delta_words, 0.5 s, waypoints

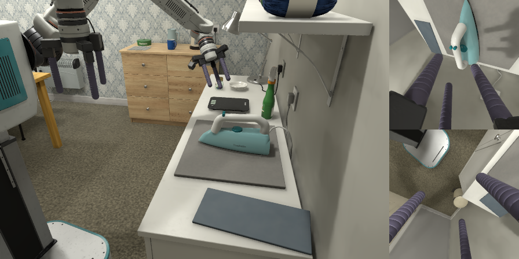R -284 228 655, 0 100 0, 38 0 93, 116. L 96 324 985, 28 74 -62, 18 59 79, 67. Camera 575, 0 47 88, 100 0 0

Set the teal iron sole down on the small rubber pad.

R right 0 L right 58 down 67 near 44 tipnear 17 ccw 7 tipright 5
